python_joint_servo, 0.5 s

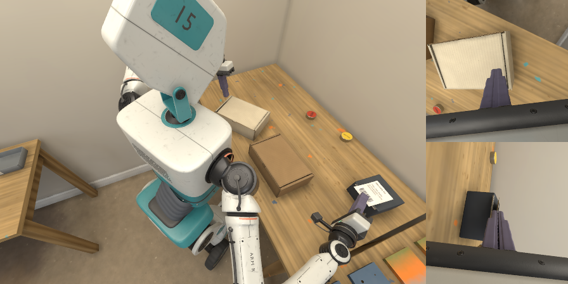R joints 112 144 -127 118 156 -11 0, 360 -564 92, 98 -9 -18, 17 -12 98, 0. L joints 123 40 -118 100 -58 68 -126, 465 136 143, 1 -26 -97, -6 96 -26, 0. Torso joints 264. Base. Camera -157 -356 794, 43 42 -80, 65 -76 -6
right.servo_j([1.960, 2.509, -2.223, 2.064, 2.723, -0.196, 0.005])
right.gripper.move(0.000)
left.servo_j([2.139, 0.698, -2.060, 1.752, -1.007, 1.194, -2.204])
left.gripper.move(0.000)
torso.move(0.264)
base.move(0.000, 0.000, 0.000)

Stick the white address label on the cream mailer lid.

right.servo_j([1.789, 2.539, -1.991, 2.207, 2.513, -0.183, 0.384])
left.servo_j([2.137, 0.697, -2.060, 1.752, -1.008, 1.192, -2.203])
torso.move(0.265)
